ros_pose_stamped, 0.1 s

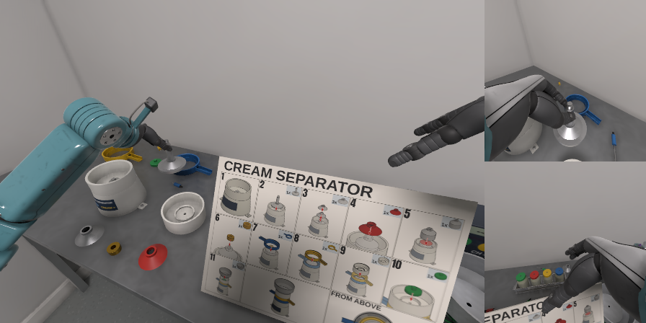R 468 -211 341, 44 44 -78, 71 -71 0, 96, tips 15 -12 123, 21 106 124, 4 106 125. L 651 279 200, 46 -43 -78, -69 -73 0, 3, tips 15 -35 124, 15 -63 125, 6 -45 63. Base. Head 6 35. Camera 197 10 483, 81 9 -57, 11 -99 0
right_pose: {position: {x: 0.4676, y: -0.2115, z: 0.3407}, orientation: {x: -0.872, y: -0.362, z: -0.304, w: 0.124}}
right_gripper: {position: 0.0960}
right_thumb: {thumb_x: 0.0150, thumb_y: -0.0120, thumb_z: 0.1231}
right_index: {index_x: 0.0212, index_y: 0.1056, index_z: 0.1242}
right_middle: {middle_x: 0.0040, middle_y: 0.1063, middle_z: 0.1253}
left_pose: {position: {x: 0.6505, y: 0.2794, z: 0.2003}, orientation: {x: 0.876, y: -0.350, z: 0.309, w: 0.122}}
left_gripper: {position: 0.0033}
left_thumb: {thumb_x: 0.0153, thumb_y: -0.0354, thumb_z: 0.1239}
left_index: {index_x: 0.0152, index_y: -0.0625, index_z: 0.1252}
left_middle: {middle_x: 0.0065, middle_y: -0.0448, middle_z: 0.0628}
base: {forward: 0.0000, left: 0.0000, turn_left: 0.000}
head: {pan: 0.110, tilt: 0.611}

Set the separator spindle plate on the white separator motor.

right_pose: {position: {x: 0.4674, y: -0.2116, z: 0.3405}, orientation: {x: -0.872, y: -0.362, z: -0.304, w: 0.123}}
left_pose: {position: {x: 0.6407, y: 0.3216, z: 0.2092}, orientation: {x: 0.902, y: -0.279, z: 0.316, w: 0.094}}
left_gripper: {position: 0.0000}
left_thumb: {thumb_x: 0.0171, thumb_y: -0.0496, thumb_z: 0.1193}
left_index: {index_x: 0.0173, index_y: -0.0481, index_z: 0.1206}
left_middle: {middle_x: 0.0064, middle_y: -0.0446, middle_z: 0.0631}
base: {forward: 0.0002, left: 0.0000, turn_left: 0.000}
head: {pan: 0.112, tilt: 0.611}
